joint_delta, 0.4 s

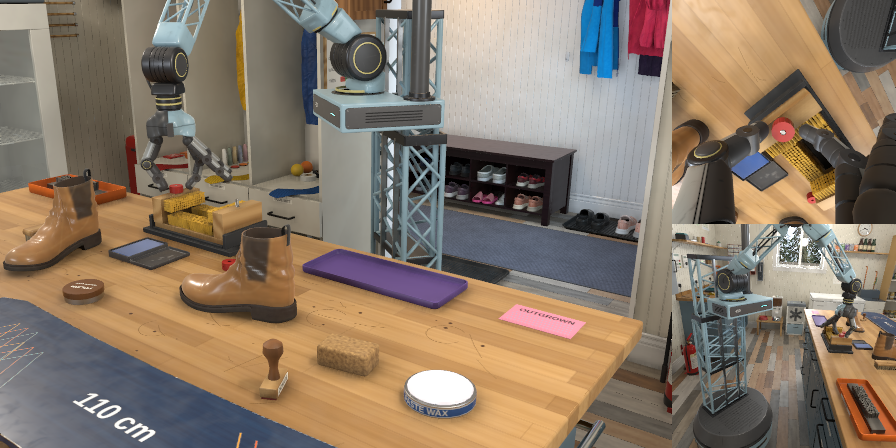R joints -9 44 33 102 -33 44 -119, 622 359 120, -1 0 -100, -100 5 1, 40, tips 0 -33 176, 30 125 157, 0 31 178, -30 123 159. Torso joints 636. Base. Camera 648 2029 530, -23 -92 -31, -97 25 -1

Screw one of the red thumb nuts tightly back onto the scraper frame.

R568537602503394536126500t500500500i500500500m500500501r500502498 B500500500
